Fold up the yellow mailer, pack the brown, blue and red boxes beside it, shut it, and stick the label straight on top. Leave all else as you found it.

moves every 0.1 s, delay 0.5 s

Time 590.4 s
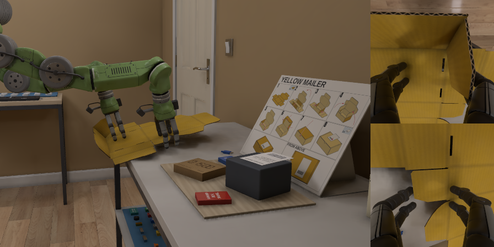C510 R485572586512594532470473592072t518456647i518544646m482544646r482457647e404512547 L433578632525597507475500597102t518559647i518441647m482442647r482559647e342525627

R497497518495501496500t500505500 L502513502498500509500
R498501520495502496500 L502513502498500511500
R499503520495502496500 L501513502497500511500i500508502
R499506520496501496500t500502500 L501513502497500510500r500495502
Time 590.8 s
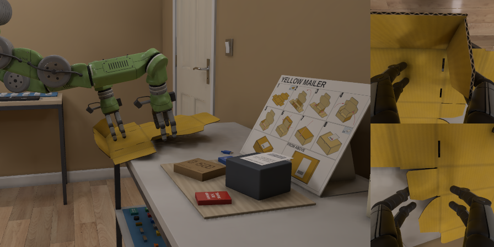C510 R483564589514594530470476592075t518453647i518544646m482544646r482457647e401512549 L434578632524597506475500597101t518558647i518441647m482442647r482559646e342524627

R499507520497501496500 L500513501498500509500
R498506520497501496500 L499513501498500507500
R497505519497501497500 L498513501499500505500t499498501i500509502r500495501
R496504519497501498500
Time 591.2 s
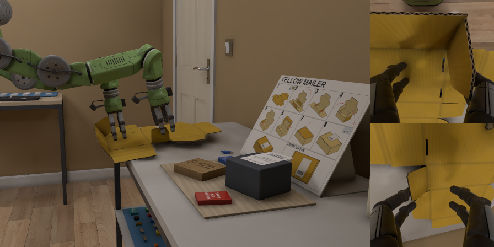C510 R482563596520595523471484594071t518457647i518544646m482544646r482457647e399512553 L434578632511599503475500597101t518558646i518441646m482442647r482559646e351521628

R496505519498501499500
R496507518497501499500 Lt500499500
R496509517497501500500 Li500509502
R497511517498501500500t501501500 Lt500500499i500510502r500494501
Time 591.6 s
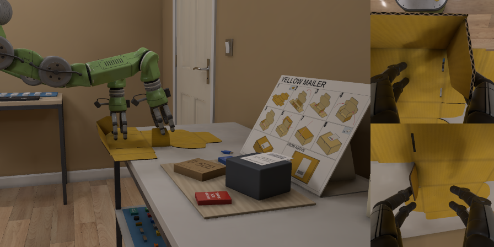C510 R482565604525595518472490595071t518457647i518544646m482544646r482457647e398513558 L435578632501600500475500597100t518557647i518441646m482442647r482559647e357517629

R497513515498501499500
R497515512498501499500
R497515509498501499500t500500499 Lt500501500
R499509505
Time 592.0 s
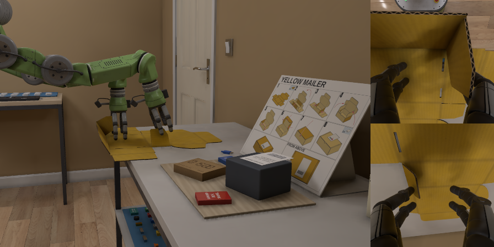C510 R480568611526595514473494596071t518457647i518544646m482544646r482457647e398511563 L435578632501600500475500597100t518557647i518441647m482442647r482559647e358517629

R500504502t499500500 Li500511502
Lm500501500
R501498498 Lr500493502
R503488492502499501500
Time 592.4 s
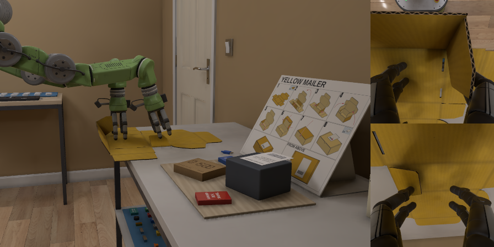C510 R479573616527596510474497597071t519457647i518544646m482544646r482457647e398511566 L435578632501600500475500597100t518557646i518441646m482442647r482559646e357517629

R504481484504498501500
R506480477505498501500 Li500512501
R507485472505499502500
R508489469504499503500t500499500 Li500512502r500492502
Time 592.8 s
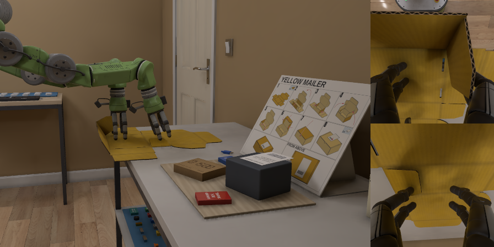C510 R479574616528596510474497597071t518457646i518544646m482544646r482457647e398511566 L435578632501600500475501597101t518558646i518441646m482442647r482559646e357517629

R506493471504499503500 L497512501i500512502
R504497483
Lr500491502
Lm500499500
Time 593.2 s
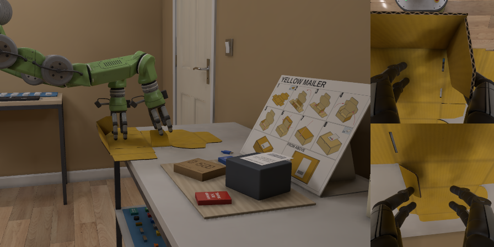C510 R481566607526595517472491596071t518457646i518544646m482544646r482457647e397512560 L435578632501600500475500597100t518558646i518441646m482442646r482559646e357517629

hold
hold
Lr500490502
R501501501 Li500513502
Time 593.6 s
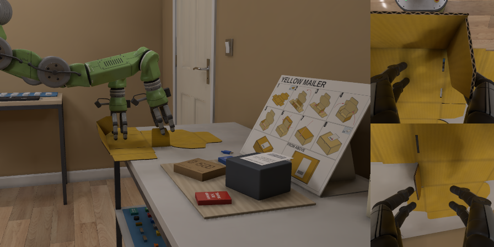C510 R482564600524595521472486595072t518456646i518544646m482544646r482457647e398513555 L435578632501600500475500597100t518558646i518442646m482443646r482559646e357517629

hold
R501501501
hold
Lr500489502
Rt500499500i500501500m500501500r500499500 Li500513503m500499501
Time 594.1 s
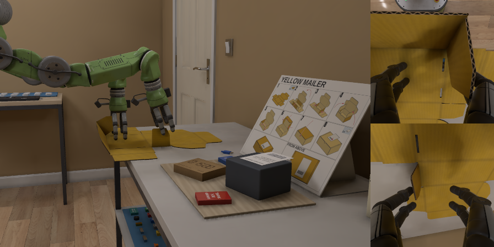C510 R482565600524595520472487595072t518456646i518544646m482544646r482457647e398512555 L435578632501600500475500597100t518558646i518441646m482442646r482559646e357517629

R501489499t500494500i500507500m500507500r500493500
R501473497t500488500i500512500m500512500r500487500
R493469489500499502500t500488500i500513500m500513500r500487500 Li500514502m500499500r500489502
R481479479499499504500
R470493470498500507500t500496500m500504500 Lr500489502
R463500465497500508500
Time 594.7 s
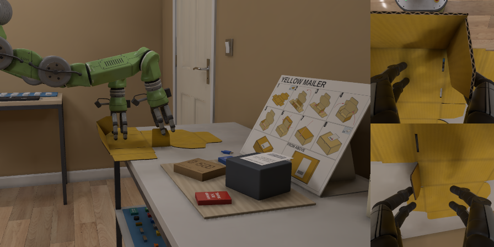C510 R482563600523595520472487595075t518454646i518545646m482545646r482455647e398512555 L435578632501600500475500597101t518558646i518441647m482442647r482559646e357517629

R459504462497500509500e474513481 Lr500488502
R458505461497500509500
R458506461497500509500 Li500515501
R458505461497500509500
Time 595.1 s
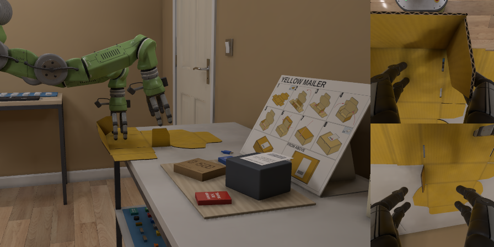C510 R476554592520596520472486595099t518443647i518557647m482558646r482443647e394511552 L435578632501600500475501597101t518558646i518441647m482442647r482559646e357517629

R457505461497499510500 Lm500499499
R457505461497499510500
R458506462497500510500 Lr500487502
R458506462496500509500 Li500514502
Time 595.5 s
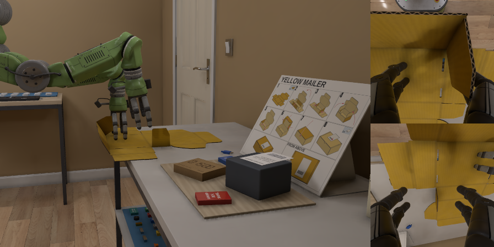C510 R459555577510598516473487595100t518442647i518558647m482558646r482443647e383516544 L435578632501600500475501597100t518558646i518441647m482442647r482559646e357518629

R461508464497500509500
R465512468497500508500 Lm500501500
R476522479498500506500
R489534491 Lr500486502
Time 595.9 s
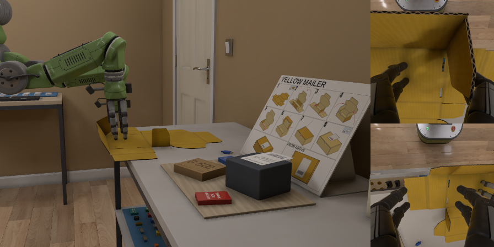C510 R441557560499599513475487596100t518442647i518558647m482558646r482443647e370516537 L435578632501600500475500597100t518558646i518442646m482441646r482559646e357518629

R501539500
R508536505
R517524508
R526511510
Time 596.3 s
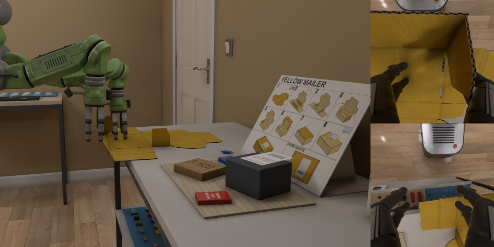C510 R427561548490599510476488596100t518442647i518558647m482558646r482443647e359516534 L435578632501600500475500597100t518558646i518442646m482442646r482559646e358518629

R531502512
R532500514 Lr500485502
R529500518
R526500522
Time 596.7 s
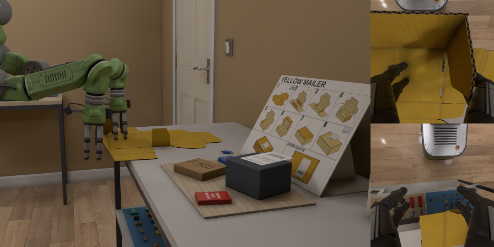C510 R429575549488599510476487596100t518442647i518558647m482558646r482443647e361523534 L435578632501600500475500597100t518558646i518442646m482442646r482559647e357518629

R519500527 Li500514503
R511499531m500501500
R502500533
R495500534
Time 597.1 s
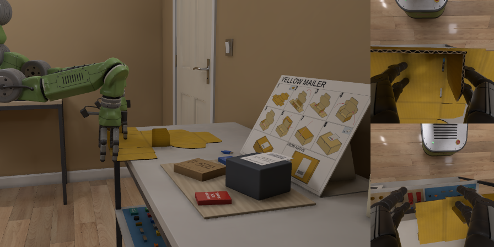C510 R442576554488599510476487596100t518442647i518558647m482558646r482443647e374521536 L435578632501600500475500597100t518558646i518442646m482442646r482559647e357518629

R490500533 Lr500485501
R487500532
R488501530i500504500 Li500513502
R492501529i500505500 Lr500485502
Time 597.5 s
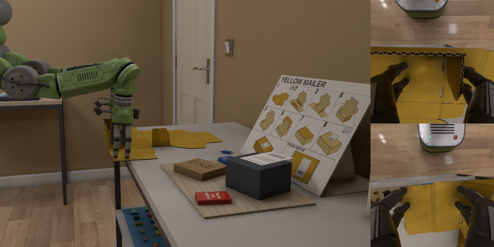C510 R447576566488599509476488596100t518442647i518558647m482557647r482443647e380519541 L435578632501600500475501597100t518558646i518442647m482442646r482559647e357517629

R499501529 Li500514502r500486502
R504500529i500503499
R509501523497500496500
R511502514492499490500i500500499
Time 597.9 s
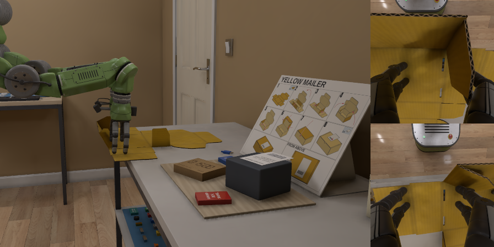C510 R442575578489599510476488596098t518442647i518556647m482558647r482443647e378519544 L435578632501600500475501597100t518558646i518442647m482442646r482557646e357517629

R508506506492499490500i500498500 Li500514501
R504509502495500494500
R502512500 Lr500487502
R501513500500500499500
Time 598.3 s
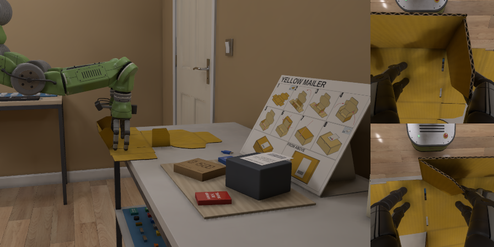C510 R443576589490599508476490596102t518442647i518560646m482558647r482443647e381518549 L435578632501600500475501597100t518558646i518442647m482442646r482557646e357518629

R500511500
R499511499m500499500
Ri500500501
hold
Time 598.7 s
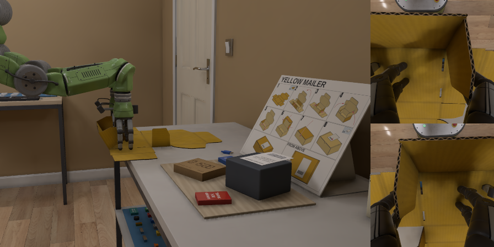C510 R446578591500600500475500597101t518442647i518558646m482559646r482442646e380519552 L435578632501600500475500597100t518558646i518442646m482442646r482557646e357518629

Lt500499500i500513501m500503500r500488502
Rt501501500m500499501 L497507501t500493500i500510500m500508500r500490500
L497500501t500488500i500514500m500513500r500487500
Rr500502501 L506491503m500506500r500488500
Ri500500501 L519483507t500493500i500506500m500506500r500495500
L531477511t500505500i500504500m500505500r500496500
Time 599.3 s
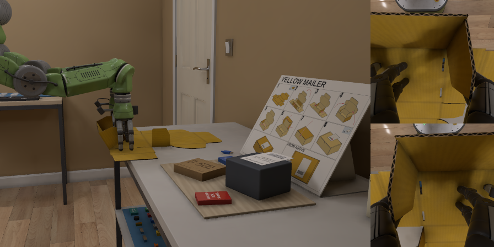C510 R446578591501600500474500597101t518441646i518558646m482558646r482441646e380520552 L435578632502600500475500597100t518558646i518442646m482442646r482558646e358518629

Rr500502502 L536478515499500499500t500489500i500527497m500529497r500473497
R498511499500500498500i500500501r500503502 L536479522496500495500t500503500i500501500m500502500r500498500
R498511499501500494500t500501501 L531482529493501491500t500497500
R497511498503501490500 L528484535491501488500t500501500i500488501m500489501r500511501
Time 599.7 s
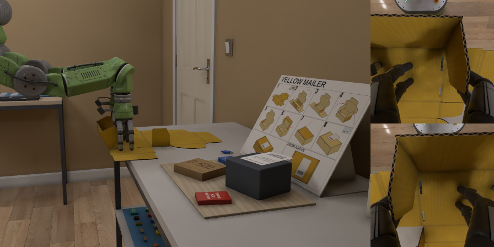C510 R446578591501600501474500597101t519441646i518558646m482558647r482441646e380520551 L437575634500600500475500597075t518546646i518455646m482452646r482546646e361515629

R497512498503501488500 L527485536491501487500t500499500i500494500m500494500r500506500
R497512499503501489500t499501500m500501499r500503501 L528485536490501487500t500499500
R498512499503500491500 L528485535490501487500r500502500
R498512499502500493500 L523500527493500490500
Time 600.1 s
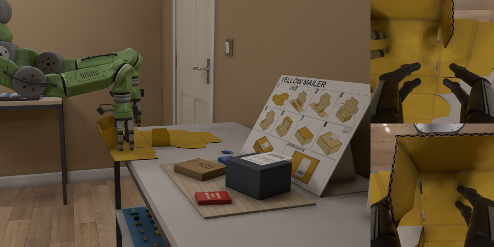C510 R446578591504600502474500597100t519442646i518558646m482558647r482441647e378521550 L451566642506600495476506597067t518545647i518462646m482462646r482538646e372508634

R499512499501500495500t499501500r500504501 L513522514497500495500
R500512499501500497500i500499501 L507533503
L506528499
L505520496
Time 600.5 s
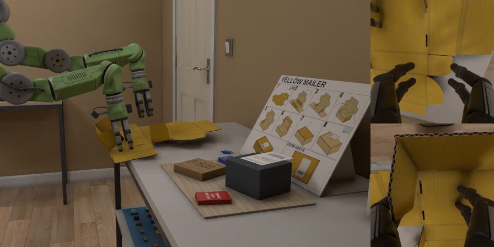C510 R446578591520598506474499597101t519442647i518558646m482558647r482441647e369526546 L463560656522596481480524595071t518544647i518457646m482457646r482543647e376505645

L504514494
Rr500505501 L504508492
L504504490
Rt499501501 L502494490
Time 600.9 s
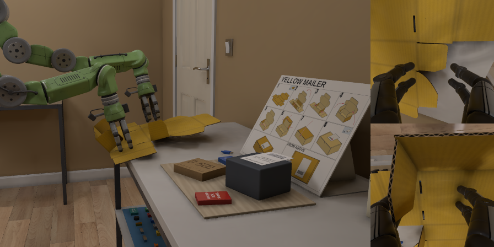C510 R445578591525597508474499597100t518442646i518558646m482558646r482441647e366527544 L467569659526594478481527594071t518544647i518456646m482456646r482544647e378506648

L499484491
Ri500499502r500505501 L499479491501500500500
R501512499499500502500 L500480488503499501500
R501512499499500505500r500506500 L503486485504499500500t500497500
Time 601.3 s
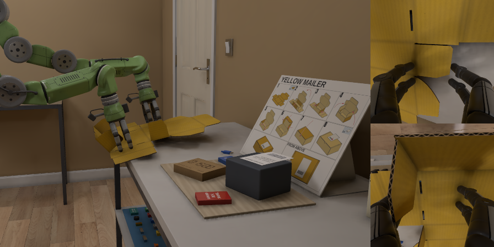C510 R445578591525597508474499597101t518442646i518558646m482558646r482441647e366527544 L468572656527594478481527594071t518544647i518456646m482456646r482544647e379507646

R502512500498500507500 L505493483505499499500t500496500
R501512500497500506500t500501500i500499501r500506501 L505499487504499499500t500496500e499505490
Rr500506501 Lt501496500e500504495
R500512499499500501500
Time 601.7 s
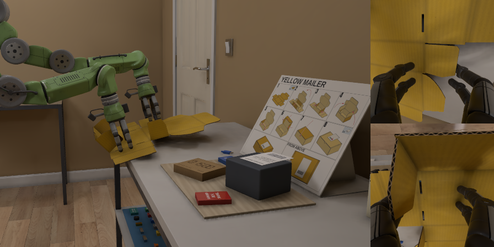C510 R445578591524597507474499597100t518442647i518558647m482558646r482441647e367527545 L467565653527594481481525595074t518547647i518456646m482456646r482544647e377507644

Lt500497500
hold
Rr500505502 Lt500498500
R500512500499500501500i500498501 L502501498501500500500
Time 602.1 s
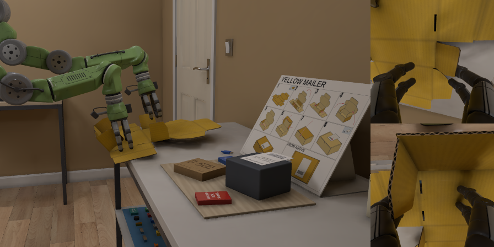C510 R446578591517598505474499597100t518442647i518559647m482558646r482442646e371525547 L469563648528595486480520596072t518544646i518456646m482456646r482544647e377508640

R500512500498500505500i500498500r500504502 L505502492503499500500t500499500
R501512500497500508500i500498500 L508504486505499499500
R501512499496500510500t500501500 L509506483506499498500
R500512499497500510500 L508507482505499498500t500500501
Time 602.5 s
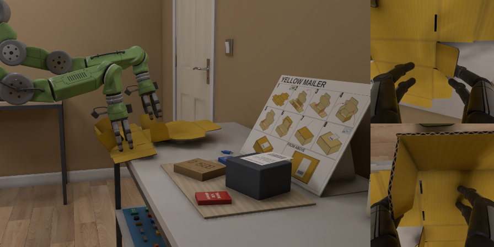C510 R446578591517598505474499597100t518442647i518559647m482558646r482443646e371525547 L469563648528595486480520596070t518543646i518456646m482456646r482544647e377508640

R500512499498500508500i500498501 L507506482504498498500
R499511499499500505500 L507504482504498499500
R498511498 L506504481504499500500t500499499
L506505481503499501500
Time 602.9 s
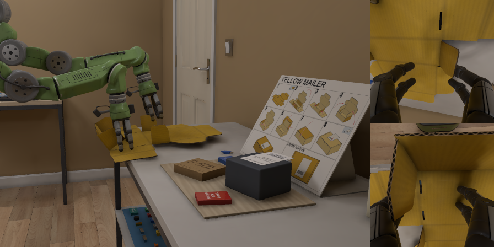C510 R446578591508600502474500597101t518442647i518558646m482558646r482442647e376522550 L471564644529595492479515597070t518543647i518456646m482456646r482544647e377509637

Rt500499500 L505507482503499501500
L505508483
L505511485503500500500
Ri500498502 L504514486503499501500
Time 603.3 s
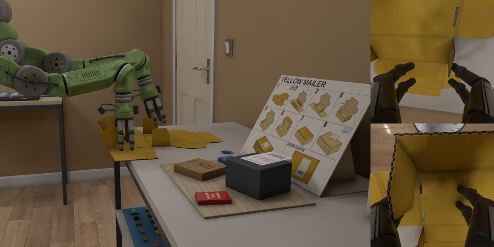C510 R446578591501600500474500597099t518443647i518558646m482558646r482442647e380520552 L474566637531595498477509597072t519544647i518456646m482456646r482544647e378509632

L504515488t500498500
L503514490502499500500
L501509495
Ri500497501r500504501
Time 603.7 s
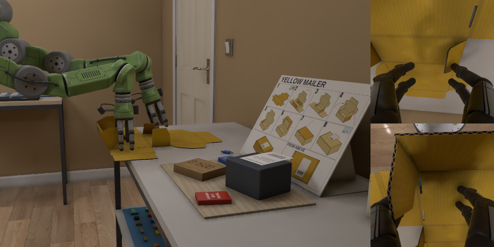C510 R446578591501600500474500597100t518442647i518558646m482558646r482442647e380520552 L476570630530595502477506597072t519545646i518456646m482456646r482544647e380509628

hold
L500498502499500500500
L498489509498501500500
L496481516496501499500
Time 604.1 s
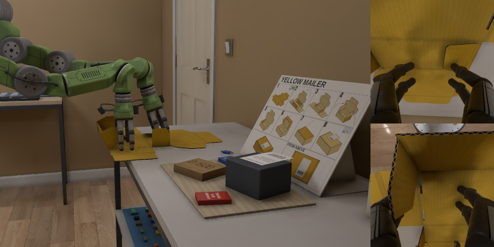C510 R446578591501600500474500597101t518442647i518559647m482558646r482443647e380520552 L477575626529596505475502597071t518544646i518456646m482456646r482544647e382509625

L493480524495501499500
Rr500503501 L492484528495502499500
L491489531495502500500t500501500
Ri500496501 L491493528495502501500
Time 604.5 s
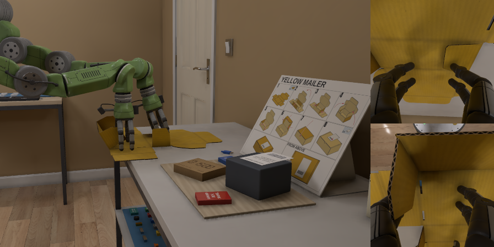C510 R446578591501600500474500597101t518442647i518559647m482558646r482442646e380520551 L477573628529596504476504597070t518543646i518456646m482456646r482544647e382509626

L495497517
Rt501501500 L498499506499500500500
Rr500504502
hold
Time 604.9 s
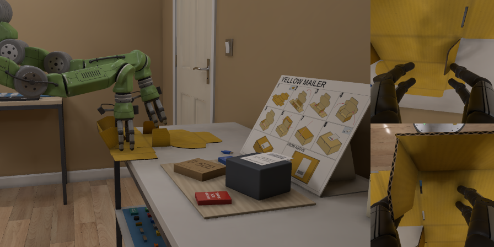C510 R446578591501600501474500597101t518442647i518558647m482558646r482442646e380520551 L473566638531595497478511597070t518543646i518456646m482456646r482544647e378509633

hold
hold
R498503498t499504500i500495501m500495501r500505501 L497502500500500503500t500496500i500504500m500504500r500496500
R499495498t499509500i500490500m500489500r500510500 L493502501501500505500t500490500i500510500m500510500r500490500
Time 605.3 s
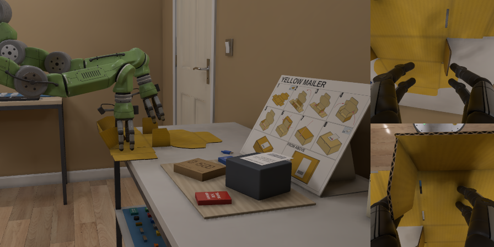C510 R446578591501600500474500597100t519442647i518558646m482558646r482442646e380520551 L472565642531595494479513597071t518543646i518456646m482456646r482544647e377509635

R505490500t499511500i500488500m500487500r500511500 L491502502501500506500t500488500i500512500m500512500r500488500
R513488504t500509500i500489500m500488500r500510500 L489501501502500506500t500488500i500512500m500512500r500488500
R520491506i500488500m500488500r500511500 L488501501502499506500t500488500i500512500m500512500r500488500
R523496509t500504500i500488500m500488500r500511500 L488501501501499507500t500497500i500505500m500504500r500495500
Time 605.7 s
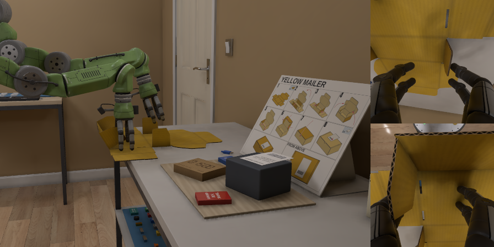C510 R446578591501600500474500597099t519443647i518558647m482558646r482442647e380520552 L471565643529595494478513597070t518543646i518457646m482457646r482543647e377509635

R517499514t500505500i500489500m500490500r500511500 L490502502501500507500t500485496i500522494m500521494r500478493
R506501520t500507500i500495500m500495500r500505500 L491501502501500506500t500473489i500538483m500538483r500461482
R495504521t500509500i500496500m500497500r500505500 L490502502501500506500t500464482i500547472m500547472r500453471
R488507518t500507499i500489498m500489498r500511498 L488501501501500506500t500509504i500488505m500489505r500512505
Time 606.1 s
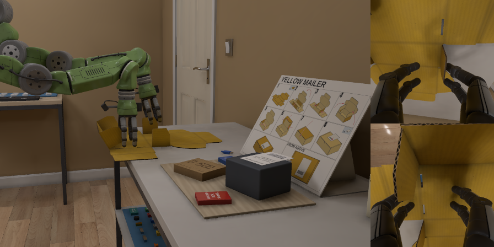C510 R451575592500600500474500597074t518454647i518544647m482543646r482455647e385517554 L468566643521598496477509597042t518528646i518470646m482470646r482530647e378508635

R488509512500501499500t500521495i500467490m500468490r500533490 L488501501501500507500t500517507i500479509m500480509r500519509
R491512507t500503500i500501500m500501500r500501500 L488503501502499507500t500519507i500475509m500476510r500522509
R495515503r500492502 L490503502502499507500t500508503i500487504m500487504r500512504
R498515501 L491502501501500506500t500500499i500498500m500498500r500501500
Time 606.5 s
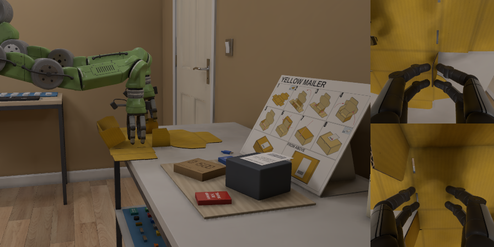C510 R455576599499600500474500597057t518462647i518535647m482534646r482464647e390514558 L464567644513599497476506597000t518508640i518495639m482494639r482507639e379506635

R498517498t500492502i500513502m500511502r500488502 L495501501t500497499i500503499m500504499
Rt500492503i500513503m500510503r500488503 Lr500497499
Rt499491503i500514503m500511503r500487502 L502502501500500501500i500502499r500498499
Rt499490503i500515503m500512503r500486502
